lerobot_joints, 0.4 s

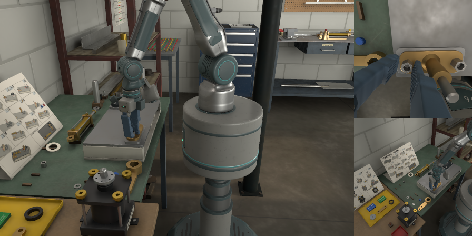R joints -34 21 135 0 25 -130, 340 206 927, 0 -1 -100, -27 -96 1, 28. Torso joints 207. Base. Camera 69 1198 1441, 10 -91 -41, -99 -11 0
{"j1.pos": -33.7, "j2.pos": 20.5, "j3.pos": 134.6, "j4.pos": -0.5, "j5.pos": 25.2, "j6.pos": -129.9, "grip.pos": 31, "t1.pos": 206.8, "forward.pos": 0.0, "left.pos": 0.0, "turn_left.pos": 0.0}

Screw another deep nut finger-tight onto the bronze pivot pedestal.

{"j1.pos": -33.7, "j2.pos": 20.7, "j3.pos": 134.4, "j4.pos": -0.8, "j5.pos": 25.3, "j6.pos": -133.4, "grip.pos": 0, "t1.pos": 206.7, "forward.pos": 0.0, "left.pos": 0.0, "turn_left.pos": 0.0}
